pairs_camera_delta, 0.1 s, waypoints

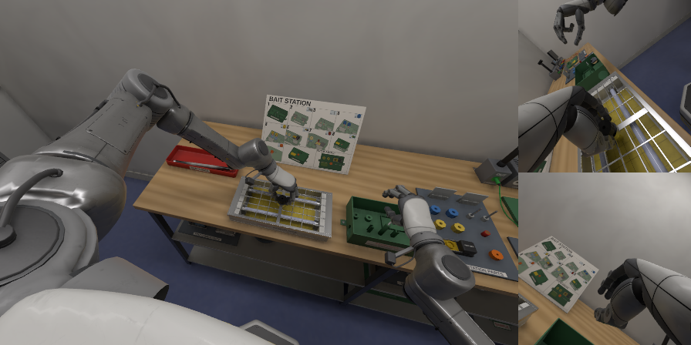R 388 91 646, 7 -6 100, 7 -100 -7, 25, tips 15 30 134, 26 71 136, 7 71 136, -11 44 71. L 86 101 813, 0 66 75, -97 -17 15, 24, tips 15 -30 134, 26 -70 135, 6 -70 135, -11 -47 60. Base. Head 24 49. Camera 760, 0 -66 -75

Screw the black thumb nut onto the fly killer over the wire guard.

R: position x=+1 y=+0 z=+0 rotation rx=-0.3 ry=+0.1 rz=-0.1 grip=-1 thumb thumb_x=+0 thumb_y=+0 thumb_z=-1 middle middle_x=+0 middle_y=+0 middle_z=+0 ring ring_x=+0 ring_y=+0 ring_z=-1 | L: position x=+1 y=+0 z=+0 rotation rx=-0.6 ry=+25.2 rz=+28.6 grip=-15 thumb thumb_x=+0 thumb_y=-15 thumb_z=-4 index index_x=-1 index_y=+8 index_z=-2 middle middle_x=+0 middle_y=+7 middle_z=-2 ring ring_x=+0 ring_y=+0 ring_z=+0 | base forward=+0 left=+1 turn_left=+0.0 | head pan=-0.4 tilt=+0.0
